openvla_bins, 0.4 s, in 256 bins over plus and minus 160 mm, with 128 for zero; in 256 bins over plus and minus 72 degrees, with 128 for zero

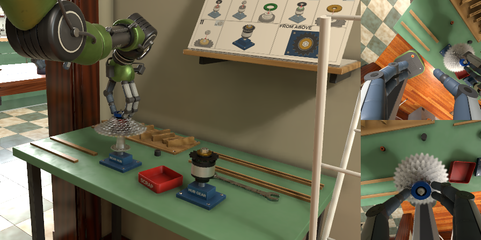R -172 -27 1038, -4 96 27, 77 20 -60, 41, tips 0 -30 145, 12 28 146, -12 28 146. L -350 -156 1001, -5 96 29, 100 4 6, 50, tips 0 34 145, 12 -33 147, -12 -33 146. Base. Camera 435, 5 -96 -28

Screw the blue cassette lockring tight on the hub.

128 128 128 133 45 104 69 128 131 128 128 125 128 128 125 128 128 128 128 128 128 128 103 128 128 128 128 128 128 128 128 128 128 128 128
